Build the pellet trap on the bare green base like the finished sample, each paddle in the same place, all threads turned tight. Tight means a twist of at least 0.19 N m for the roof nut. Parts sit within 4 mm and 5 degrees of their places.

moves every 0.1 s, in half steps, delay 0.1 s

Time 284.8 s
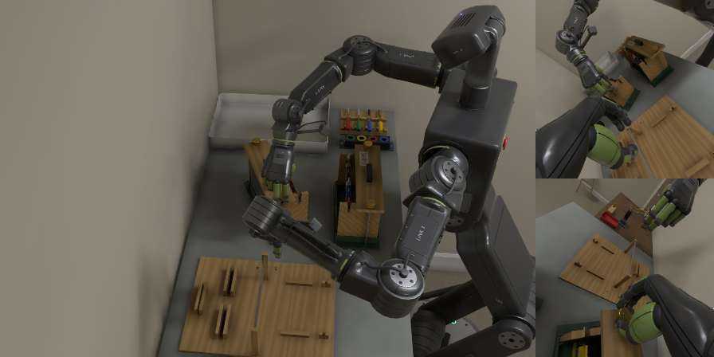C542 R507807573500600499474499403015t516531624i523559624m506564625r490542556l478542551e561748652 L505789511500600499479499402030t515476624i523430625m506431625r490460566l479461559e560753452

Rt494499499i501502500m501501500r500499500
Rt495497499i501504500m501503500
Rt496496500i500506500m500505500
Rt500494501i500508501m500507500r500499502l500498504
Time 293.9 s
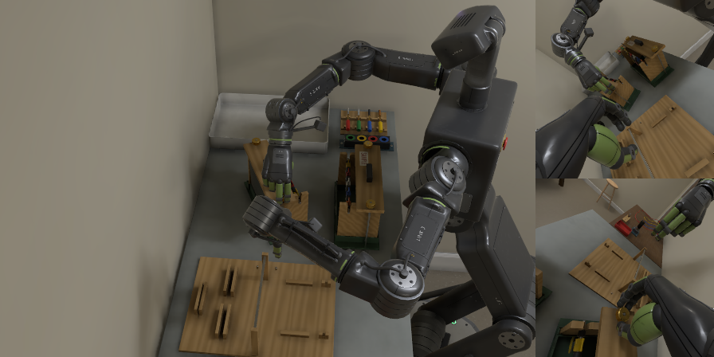C542 R507806573499600500491500400022t509528624i524564625m506567626r490543556l478541551e560751650 L505789511499600499479499402030t515476624i523430625m506431625r490460566l479461559e560753452

Rt505493501i500508501m501506500r500498507l501498506
Ri500502500
Rm500499500r500499505l500500503
R504496501r500500502l500500502
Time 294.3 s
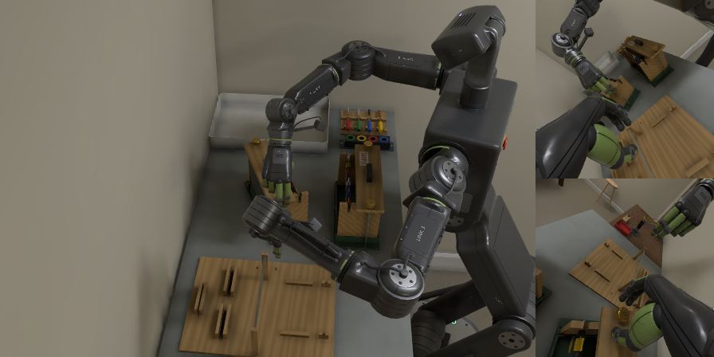C542 R507806573499600500491500400043t514518624i524575626m507577625r490540563l479539557e560751650 L505789511500600499479499402030t515476624i523430625m506431625r490460566l479461559e560753452

R504480501r500500502l500500502
R506460501
R515434496r500500501
R527416490
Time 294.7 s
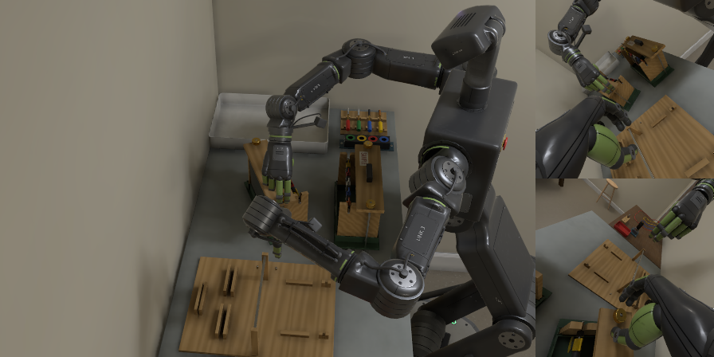C542 R507802573499600500491500400042t514518625i524575625m506576625r490540565l478539559e560749650 L505789511500600499479499402030t515476624i523430625m506431625r490460566l479461559e560753452

R541406485
R548408481
R552422480
R550442481
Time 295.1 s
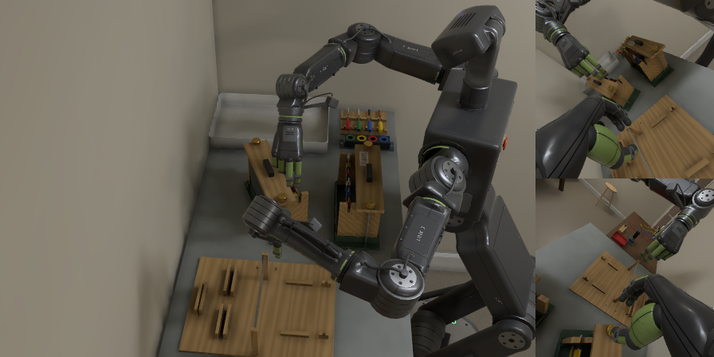C542 R514784570499600500491499400042t514518625i524575625m506576625r490540566l478539559e562737652 L505789511500600499479499402030t515476624i523430625m506431625r490460566l479461559e560753452

R541468485
R529488491
R515498496
hold
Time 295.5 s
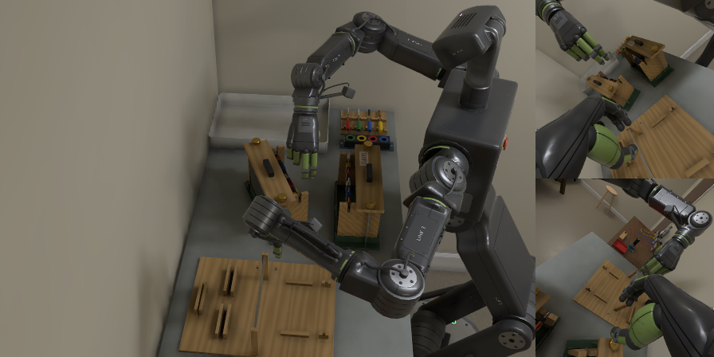C542 R523776566499600499491499400042t514518625i524575625m506576625r490540566l478539559e564731653 L505789511500600499479499402030t515476624i523430625m506431625r490460566l479461559e560753452

hold
hold
hold
hold
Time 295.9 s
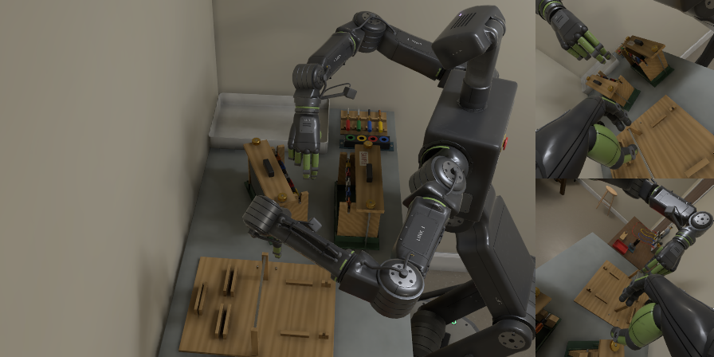C542 R523776566499600499491499400042t514518625i524575625m506576625r490540566l478539559e564731653 L505789511500600499479499402030t515476624i523430625m506431625r490460566l479461559e560753452

hold
hold
hold
hold
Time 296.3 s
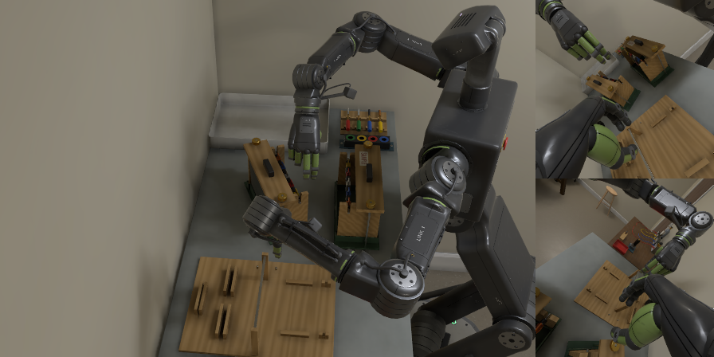C542 R523776566499600499491499400042t514518625i524575625m506576625r490540566l478539559e564731653 L505789511500600499479499402030t515476624i523430625m506431625r490460566l479461559e560753452

done
